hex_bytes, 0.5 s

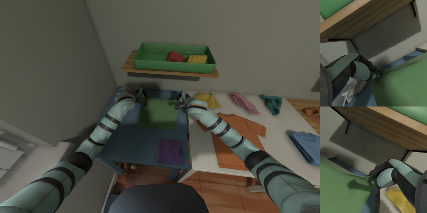R 111 466 459, -35 84 42, 16 -39 91, 0, tips 13 40 101, 20 45 105, 4 45 104. L -88 464 483, 33 86 38, 3 39 -92, 0, tips 12 -35 105, 19 -40 105, 3 -40 105. Base. Head -3 41. Camera 1354, 0 76 65, 100 -1 0

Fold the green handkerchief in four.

7B18B08E07D37F07E1FFF8008008008008008008008008007D67508EB8227FE812FFF800800800800800800800800800800800800800800
